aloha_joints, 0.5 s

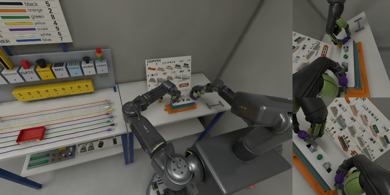R joints 49 46 -38 110 51 -85 27, 516 -220 96, -2 -1 -100, 96 28 -2, 19, tips 15 29 124, 24 63 126, 7 64 125, -10 40 62, -21 40 55. L joints 86 21 -88 86 84 -54 3, 518 -48 96, 1 1 -100, -45 89 0, 19, tips 14 -29 124, 24 -63 125, 6 -64 126, -9 -40 61, -21 -39 55. Torso joints 351. Base. Camera -40 387 815, 65 -24 -72, -29 -96 7
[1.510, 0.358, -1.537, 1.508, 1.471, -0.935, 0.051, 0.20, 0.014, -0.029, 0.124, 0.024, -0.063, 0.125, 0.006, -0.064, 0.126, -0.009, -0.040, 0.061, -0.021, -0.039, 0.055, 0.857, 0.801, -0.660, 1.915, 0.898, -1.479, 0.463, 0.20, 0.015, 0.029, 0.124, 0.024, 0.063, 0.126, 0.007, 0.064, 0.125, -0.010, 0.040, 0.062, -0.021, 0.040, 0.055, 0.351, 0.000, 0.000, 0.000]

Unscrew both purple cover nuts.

[1.581, 0.242, -1.635, 1.658, 0.947, -1.294, 1.293, 0.04, 0.016, -0.042, 0.121, 0.023, -0.057, 0.124, 0.006, -0.057, 0.123, -0.009, -0.040, 0.058, -0.021, -0.040, 0.052, 0.950, 0.771, -0.650, 1.561, 1.487, -1.471, -0.610, 0.04, 0.017, 0.043, 0.120, 0.023, 0.057, 0.124, 0.006, 0.059, 0.124, -0.009, 0.041, 0.058, -0.021, 0.040, 0.052, 0.351, 0.000, 0.000, 0.000]
